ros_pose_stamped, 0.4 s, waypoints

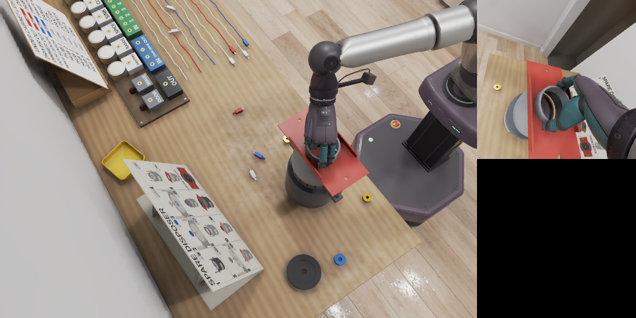R 636 -29 281, 0 0 -100, 54 84 0, 80, tips 16 0 125, 25 95 126, 6 95 125, -10 40 58, -21 41 53. Base. Camera 1023 260 1207, -18 -37 -91, -85 53 -5
pose: {position: {x: 0.6359, y: -0.0293, z: 0.2809}, orientation: {x: -0.279, y: -0.960, z: 0.001, w: 0.001}}
gripper: {position: 0.0797}
thumb: {thumb_x: 0.0159, thumb_y: 0.0002, thumb_z: 0.1252}
index: {index_x: 0.0246, index_y: 0.0950, index_z: 0.1259}
middle: {middle_x: 0.0062, middle_y: 0.0948, middle_z: 0.1253}
ring: {ring_x: -0.0098, ring_y: 0.0404, ring_z: 0.0582}
little: {little_x: -0.0214, little_y: 0.0405, little_z: 0.0528}
base: {forward: 0.0000, left: 0.0000, turn_left: 0.000}

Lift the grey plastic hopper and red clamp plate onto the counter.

pose: {position: {x: 0.6300, y: -0.0545, z: 0.3722}, orientation: {x: -0.282, y: -0.959, z: -0.001, w: 0.003}}
gripper: {position: 0.0639}
thumb: {thumb_x: 0.0184, thumb_y: 0.0506, thumb_z: 0.1172}
index: {index_x: 0.0224, index_y: 0.0685, index_z: 0.1256}
middle: {middle_x: 0.0059, middle_y: 0.0661, middle_z: 0.1209}
ring: {ring_x: -0.0098, ring_y: 0.0412, ring_z: 0.0566}
little: {little_x: -0.0212, little_y: 0.0411, little_z: 0.0519}
base: {forward: 0.0000, left: 0.0001, turn_left: 0.000}
